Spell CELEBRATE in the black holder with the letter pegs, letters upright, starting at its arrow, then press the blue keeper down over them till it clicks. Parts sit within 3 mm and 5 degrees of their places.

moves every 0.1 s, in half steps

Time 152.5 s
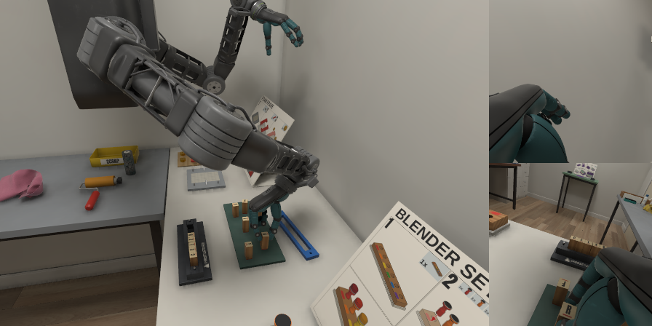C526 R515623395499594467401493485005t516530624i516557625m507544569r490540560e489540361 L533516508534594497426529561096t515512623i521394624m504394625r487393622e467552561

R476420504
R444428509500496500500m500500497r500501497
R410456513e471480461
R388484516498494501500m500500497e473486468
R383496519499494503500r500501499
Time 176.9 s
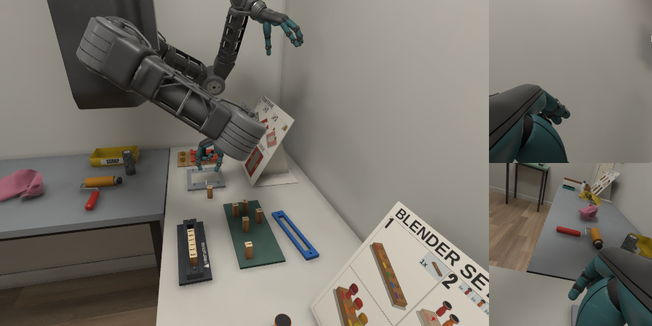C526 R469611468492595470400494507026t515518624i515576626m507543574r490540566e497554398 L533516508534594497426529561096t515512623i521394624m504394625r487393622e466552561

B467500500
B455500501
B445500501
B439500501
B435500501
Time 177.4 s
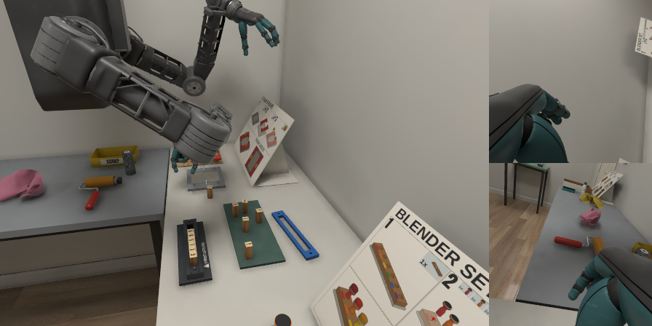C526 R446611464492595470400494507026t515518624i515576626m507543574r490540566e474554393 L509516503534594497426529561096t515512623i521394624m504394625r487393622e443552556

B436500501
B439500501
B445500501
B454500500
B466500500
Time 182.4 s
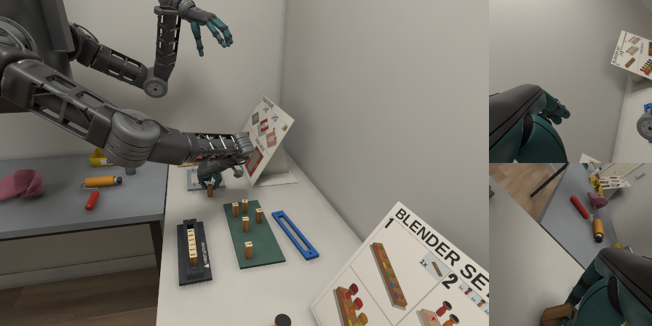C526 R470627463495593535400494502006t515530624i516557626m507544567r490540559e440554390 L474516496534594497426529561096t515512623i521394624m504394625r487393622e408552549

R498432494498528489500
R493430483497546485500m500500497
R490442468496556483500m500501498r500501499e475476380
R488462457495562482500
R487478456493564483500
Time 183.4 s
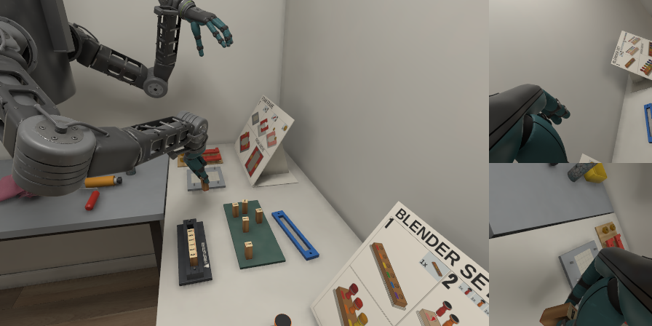C526 R468610446541591500452522585006t515530624i516557626m507545563r489543555e427545348 L474516496534594497426529561096t515512623i521394624m504394625r487393622e408552549

R499500469494574499500
R499500469497574499500
R499500467500574500500
R498500465503574501500
R500500464506574498500
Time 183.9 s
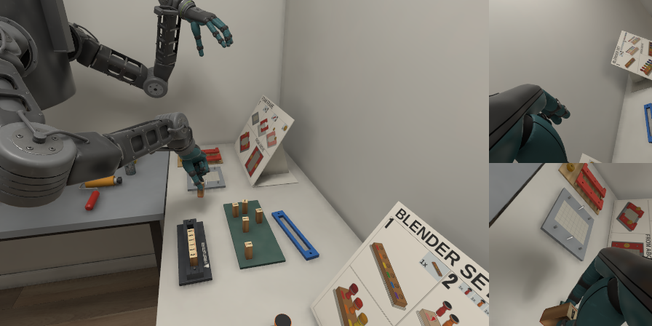C526 R467610437532591473514524596006t515530624i516557626m507545563r489543555e421547343 L474516496534594497426529561096t515512623i521394624m504394625r487393622e408552549

R500500464509574496500
R499500460513572494500e474504483
R499500455513570491500
R498498451514570488500
R494500448513568487500
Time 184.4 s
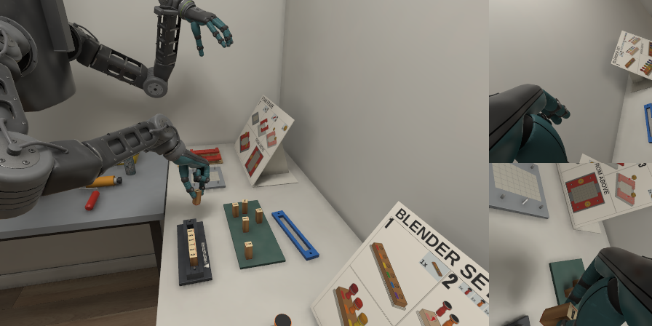C526 R467610426517593468570511570006t515530624i516557626m507545563r489543555e414548338 L474516496534594497426529561096t515512623i521394624m504394625r487393622e408552549

R493500440510566483500
R493508435508560483500
R492522431508554483500
R493536442505542487500
R495542467500524493500
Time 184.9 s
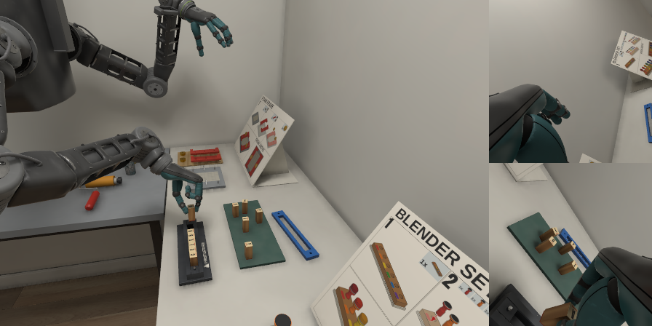C526 R465614409514594468596495527006t515530624i516557626m507545563r489543555e405549334 L474516496534594497426529561096t515512623i521394624m504394625r487393622e408552549

R498534489
hold
hold
R500500500
hold
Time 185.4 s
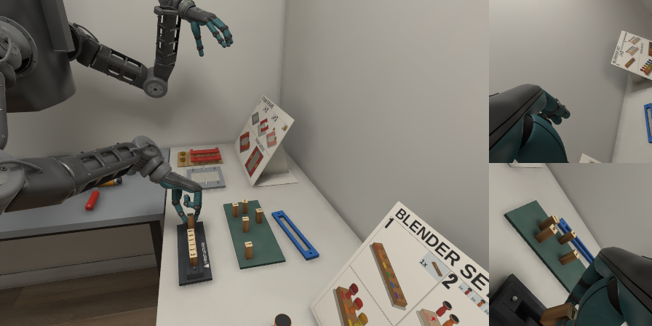C526 R465619408514593467597494524006t515530624i516557626m507545563r489543555e404551334 L474516496534594497426529561096t515512623i521394624m504394625r487393622e408552549

hold
hold
hold
R503500501
hold
hold
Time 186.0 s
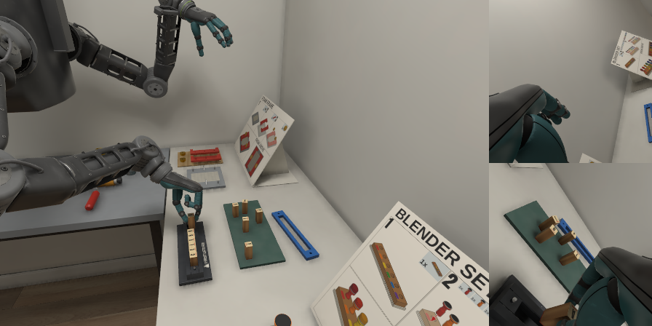C526 R465619408514593467597494524006t515530624i516557626m507545563r489543555e405551334 L474516496534594497426529561096t515512623i521394624m504394625r487393622e408552549

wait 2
R498502497
R497506495501500497500
R496508493499502496500
R497508492
R498508494498502497500
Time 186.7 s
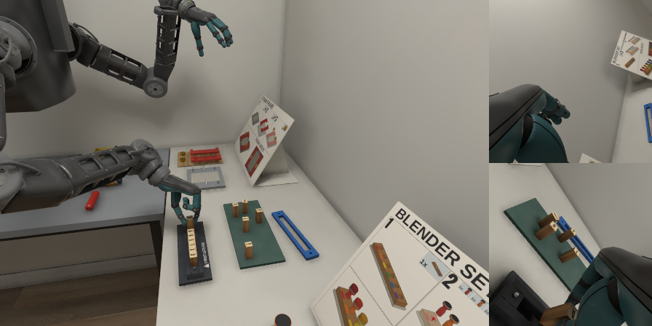C526 R464620407515593466597492523006t515530624i516557626m507545563r489543555e404551334 L474516496534594497426529561096t515512623i521394624m504394625r487393622e408552549

R498508494
R497510495
R499512496
R501512497e504500502
R500512500e504500502
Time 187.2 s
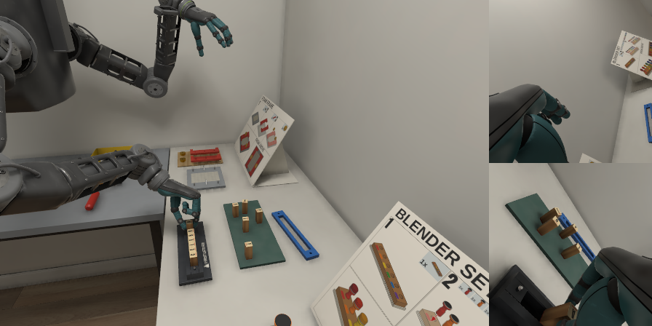C526 R464623406516592466597491523006t515530624i516557626m507545563r489543555e403552334 L474516496534594497426529561096t515512623i521394624m504394625r487393622e408552549

R500510500
R499512498
R499512498
R499512498
R500512500
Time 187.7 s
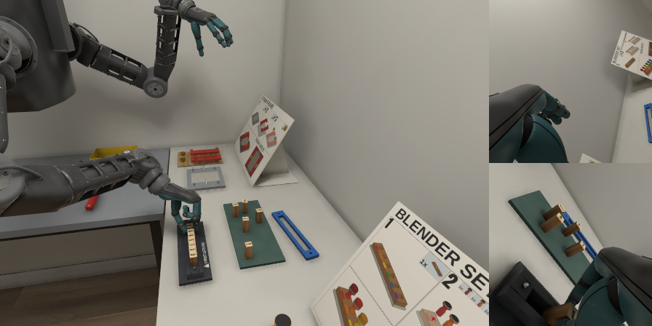C526 R464626405516592466597491523006t515530624i516557626m507545563r489543555e403553335 L474516496534594497426529561096t515512623i521394624m504394625r487393622e408552549

R500510500
hold
R499502498
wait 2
Rt500507498i501493498
R499500498t500499500i500499500
Rt500498500i500502500
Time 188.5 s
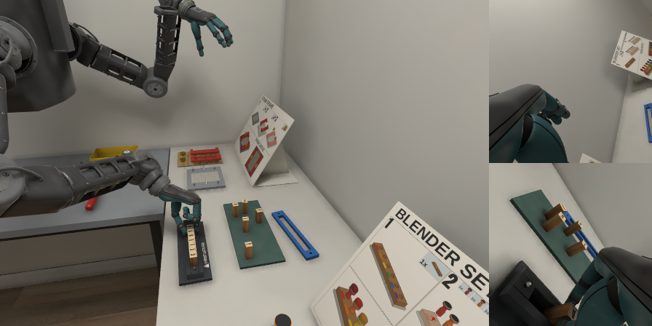C526 R464627405516593466597491523008t515529624i516558626m507545563r489543555e403553335 L474516496534594497426529561096t515512623i521394624m504394625r487393622e408552549

Rt500496500i499504500
Rt500490500i499513499m500500502r500499503
Rt500488500i499518499m500497504r500499505
Rt500494500i500513500m499499507r500499505
Ri500505500m499500506r501499505
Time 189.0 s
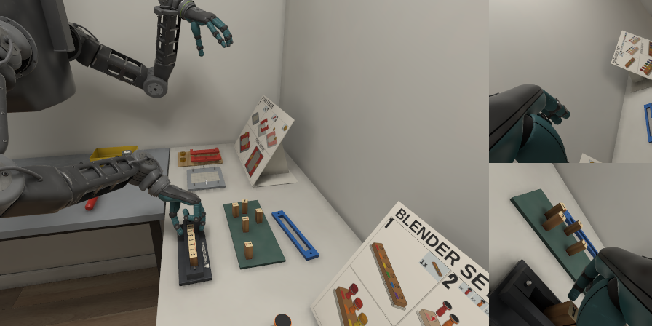C526 R464627405516592466597492523027t515518624i515576625m506543568r489542560e403553335 L474516496534594497426529561096t515512623i521394624m504394625r487393622e408552549

R501496502m500501506r501499505
R501482502m500500505r500499504
R509464503m500500503r500499503
R541452511500502500500
R575452522500506500500
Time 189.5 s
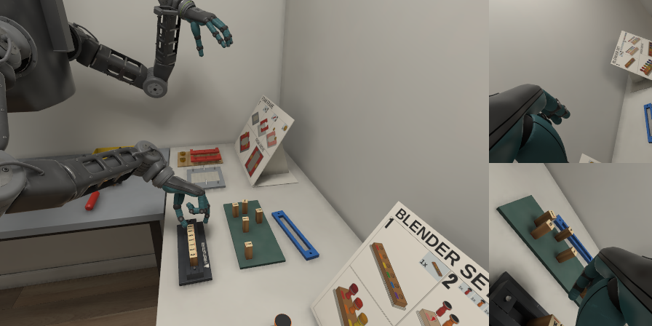C526 R469619406516592465597491522026t515518624i515575625m506543574r490540566e405552335 L474516496534594497426529561096t515512623i521394624m504394625r487393622e408552549

R605472531501508502500e551522547
R617494534501508504500e560530564
R619504533499508503500e560530571
R611506532499508503500
R584506525
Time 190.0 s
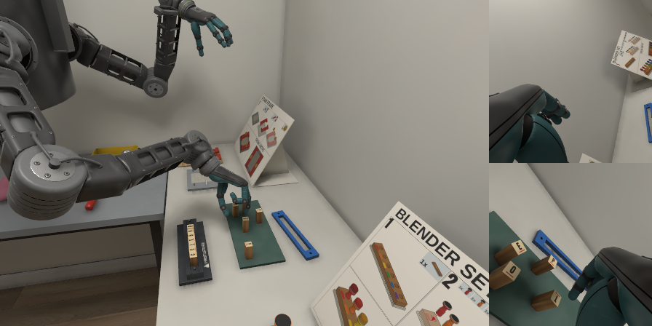C526 R498618415510593464599495514026t515518624i515575625m506543574r490540566e419559351 L474516496534594497426529561096t515512623i521394624m504394625r487393622e408552549

R556504515
R526502507
hold
hold
hold
R501508497t500505500i500495500
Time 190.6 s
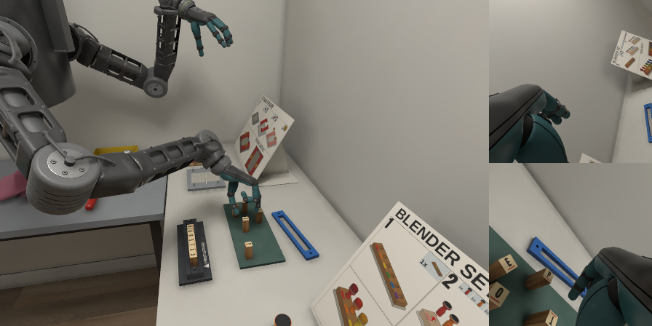C526 R503618417511593464599494514026t515518624i515575625m506543574r490540566e422560356 L474516496534594497426529561096t515512623i521394624m504394625r487393622e408552549

R499518496500502500500
R498526497i500495500
R498528497t500504500i500495500
R498528497t500504500i500495500
R501526497t500504500i500495500
